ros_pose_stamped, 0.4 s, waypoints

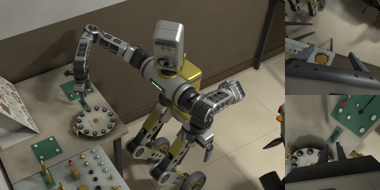R 387 -268 69, 0 0 -100, -76 -64 0, 24. L 325 466 334, 0 0 -100, 0 100 0, 110. Base. Camera 1021 1009 1469, -45 -55 -70, -78 62 1
right_pose: {position: {x: 0.3869, y: -0.2677, z: 0.0686}, orientation: {x: -0.907, y: 0.421, z: 0.001, w: 0.001}}
right_gripper: {position: 0.0240}
left_pose: {position: {x: 0.3247, y: 0.4663, z: 0.3338}, orientation: {x: -0.001, y: 1.000, z: 0.000, w: 0.001}}
left_gripper: {position: 0.1100}
base: {forward: 0.0000, left: 0.0000, turn_left: 0.000}

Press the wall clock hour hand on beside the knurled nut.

right_pose: {position: {x: 0.3866, y: -0.2677, z: 0.0431}, orientation: {x: -0.808, y: 0.589, z: 0.000, w: 0.001}}
left_pose: {position: {x: 0.3249, y: 0.4660, z: 0.3341}, orientation: {x: -0.001, y: 1.000, z: 0.000, w: 0.001}}
